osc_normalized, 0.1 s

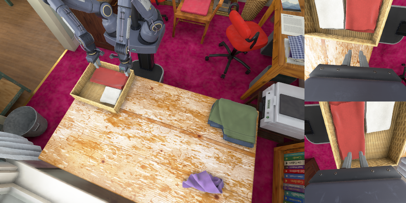R 424 -128 947, 10 0 -100, 100 2 10, 23. L 420 112 943, 9 0 -100, -100 -2 -9, 23. Base. Camera 951 520 1837, -38 -17 -91, -33 94 -4

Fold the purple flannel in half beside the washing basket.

[0.001, 0.007, 0.000, 0.000, 0.000, 0.000, 0.59, 0.001, 0.007, -0.001, 0.000, 0.000, 0.000, 0.59, 0.039, 0.130, 0.000]
